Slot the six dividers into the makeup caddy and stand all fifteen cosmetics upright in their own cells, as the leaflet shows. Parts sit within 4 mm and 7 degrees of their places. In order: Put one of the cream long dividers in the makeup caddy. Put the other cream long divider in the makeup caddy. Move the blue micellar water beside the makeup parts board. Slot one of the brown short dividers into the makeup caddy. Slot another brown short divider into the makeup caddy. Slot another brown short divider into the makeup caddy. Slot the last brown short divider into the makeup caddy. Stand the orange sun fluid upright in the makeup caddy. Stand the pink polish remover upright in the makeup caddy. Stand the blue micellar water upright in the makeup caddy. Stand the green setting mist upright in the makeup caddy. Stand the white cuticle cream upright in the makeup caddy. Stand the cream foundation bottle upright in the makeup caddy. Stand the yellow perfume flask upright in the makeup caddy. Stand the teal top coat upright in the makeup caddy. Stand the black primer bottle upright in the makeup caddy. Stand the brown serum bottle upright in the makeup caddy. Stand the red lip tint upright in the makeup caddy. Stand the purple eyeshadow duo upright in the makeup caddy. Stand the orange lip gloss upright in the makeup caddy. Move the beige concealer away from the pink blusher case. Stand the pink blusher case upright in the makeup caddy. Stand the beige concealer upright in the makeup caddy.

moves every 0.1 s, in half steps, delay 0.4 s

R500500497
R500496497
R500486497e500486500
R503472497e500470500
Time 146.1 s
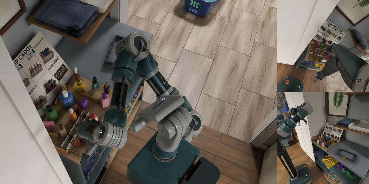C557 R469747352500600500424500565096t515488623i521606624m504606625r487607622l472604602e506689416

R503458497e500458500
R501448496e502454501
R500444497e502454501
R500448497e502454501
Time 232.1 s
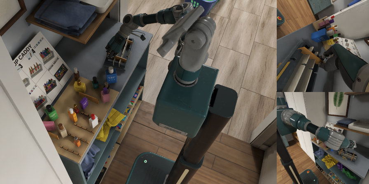C557 R481811512454589506470492405006t515534625i525554627m507556626r490542559l479540554e570726504

R501442406497502490500t500502500r500500502
R500456398496502488500
R500466394496502488500i500500499r500499502l500500502
R496474392498500487500
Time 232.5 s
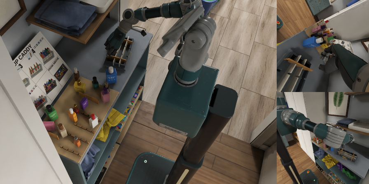C557 R481795502459591506469492405019t515530625i524564626m507562626r490543562l478540556e577717505

R492480390498500487500
R486486389495502486500r500499501l501499501e464514504
R482490390495502486500e449516505
R476494392497502485500
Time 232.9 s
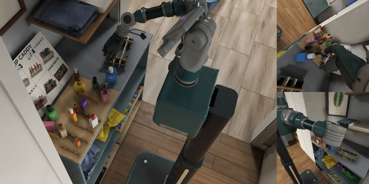C557 R481788484465594505467493406017t515531625i524562626m507562626r490542564l478540558e578714506

R470498394497502485500
R461498395497502485500
R455498397497502485500
R447498400495502486500
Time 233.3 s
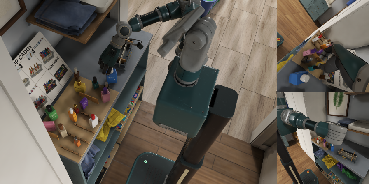C557 R479785462475597504466495406017t515531625i524563625m507562626r490541565l479539559e570717506

R442498406495504486500
R435498411497502485500e387522461
R431498414497502485500
R423500418496502488500
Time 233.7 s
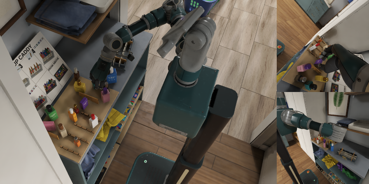C557 R471785440486599502464497407017t515531625i524563625m507562626r490541566l479539560e552725505

R419500423496502488500
R417504427496502488500
R415508431496502488500
R415518433496502488500e415508416
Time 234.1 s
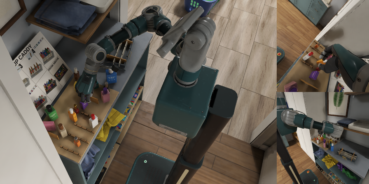C557 R458785422497600499462498407017t515531625i524563625m507562626r490541566l479539560e528730496

R414526436497502490500
R419542443499502491500
R428556448497502492500
R447568462498502494500
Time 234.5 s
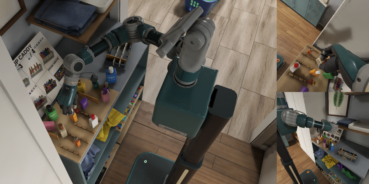C557 R441786406506600496461499408017t515531625i524563625m507562626r490541566l479539560e508734481

R465570476
R485560489500500500500
R495544496
R500524497
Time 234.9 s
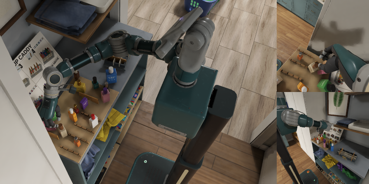C557 R424794394515599494460500408017t515531625i524563625m507562626r490541566l479539560e494737461

hold
hold
hold
hold
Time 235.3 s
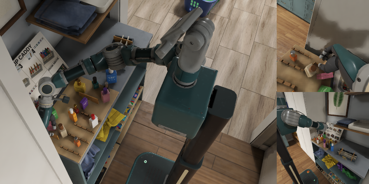C557 R419807391517598493460501408017t515531625i524563625m507562626r490541566l479539560e491742449

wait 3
R503508500
R506520501
R504534499
R503540498
R503532498
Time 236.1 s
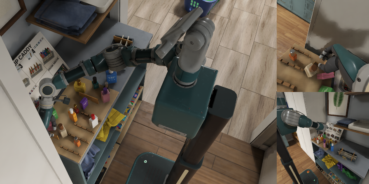C557 R419808391516598494460501408017t515531625i524563625m507562626r490541566l479539560e491742449

R503520498
hold
R502502499
hold
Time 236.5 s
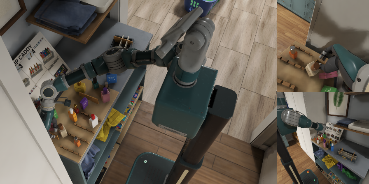C557 R419814392516598493460501408017t515531625i524563625m507562626r490541566l479539560e491745446

hold
Rt500503500i500498500m500496500
Rt500505500i500496500m500494500
Rt500505500m500494499
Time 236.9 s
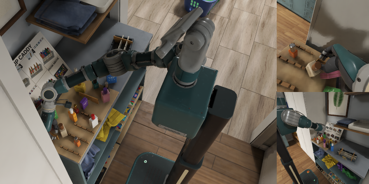C557 R419817392516598494460501408016t515531624i524563625m507562626r490541566l479539560e492746445

Rt500505500i499495500m500494499
Rt500505500i500495500m500494500
Rt500505500i500495500
Rt500500499i500495500m499500500
R503498498t500502499m499499499
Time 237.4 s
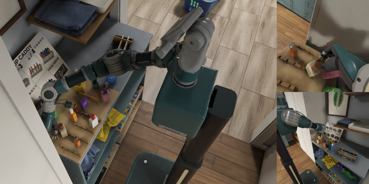C557 R419816392516598493460501408008t515535625i524559625m507557626r490541566l479539560e492746445

R503496498t501508498i499498499m499496498l500500499
R502490499t501510498i499500499m500494498r500500497l500500497
R502484499m500495498e495488506
R502480499i499498499
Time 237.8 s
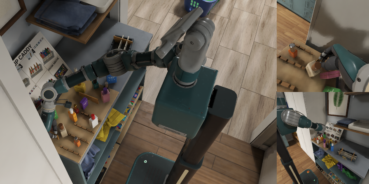C557 R419816392516598493460501408002t515537625i524555626m507553626r490541566l479539560e491746445

R503478498t500507498r500500497l501501498
Rl501501498
hold
Ri500497499r499501498l500501498
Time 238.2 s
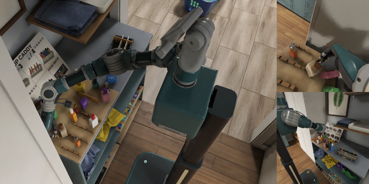C557 R419815392516598494460501408000t515539625i524555625m507553626r490540563l479539557e491745446

R500498497
R500496497
R503482498
R503464498
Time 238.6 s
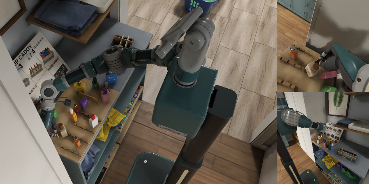C557 R419812392516598494460501408000t515539625i523555625m507553626r490540561l479540555e491744448

R502440499
R504424499
R522406499500506500500e504462554
R544400505500512500500e516456577
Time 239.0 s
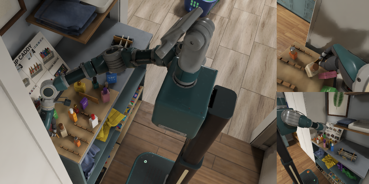C557 R419810391516598493460501408000t515539625i524555625m507553626r490541559l479541554e491742450

R573412526500522500500
R594432548499532498500
R607454566499540498500
R606468574499544498500
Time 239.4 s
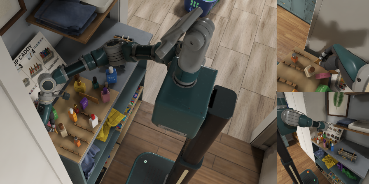C557 R422793391516599493457501410000t515539625i524555625m507553626r490541559l479541554e493735461

R603480581499546498500
R600488583500546497500
R599492586500546497500e629478572
R596494588502546499500e635474560
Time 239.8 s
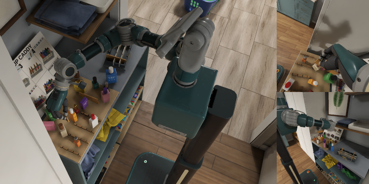C557 R438781401513599490440500420000t515539625i524555625m507553626r490541559l479541554e505730480

R593500591500546500500e643472547
R590502593499546498500e649466535
R589506596500546497500e647454522
R588508597502546499500
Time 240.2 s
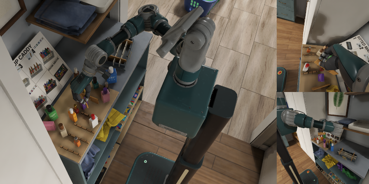C557 R458778419510599486417500444000t515539625i524555625m507553626r490541559l479541554e530727498

R584514599502546499500
R578516601500546500500
R574520605500546500500
R570522607502546499500
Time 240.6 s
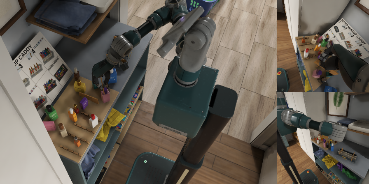C557 R477778439504599483403500475000t515539625i524555625m507553626r490541559l479541554e561720506

R563528610500548497500
R557530612500548500500
R549534615500550500500
R540536617502552499500
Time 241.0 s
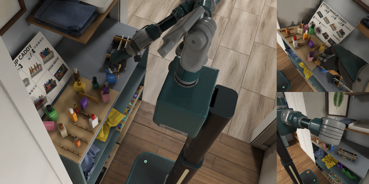C557 R494781461498598483400499508000t515539625i524555625m507553626r490541559l479541554e588706504

R526536614502554499500t499507498
R514536611502558499500
R498534600502558499500
R484530591502558499500
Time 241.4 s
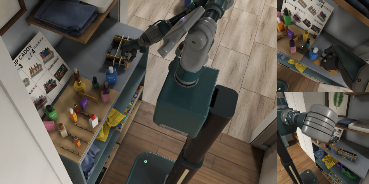C557 R506787485493598484409500542000t515539625i524555625m507553626r490541559l479541554e600696499

R472524577500558500500
R462520567501560502500
R452516560503560500500
R446516554502558499500
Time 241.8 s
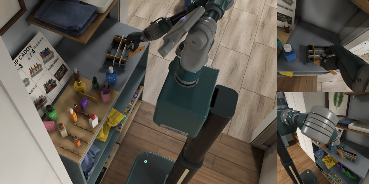C557 R509795509488599489433500575000t515539625i524555625m507553626r490541559l479541554e598699499

R444514548502556499500e414546518
R443510541502554499500e413538513
R447506533502546499500e417532508
R456508522500538500500
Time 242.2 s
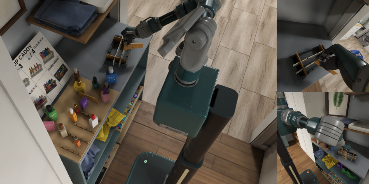C557 R500800526483598496475500597000t515539625i524555625m507553626r490541559l479541554e583710505

R466508515500530500500
R477506509500522500500
R488502504
hold
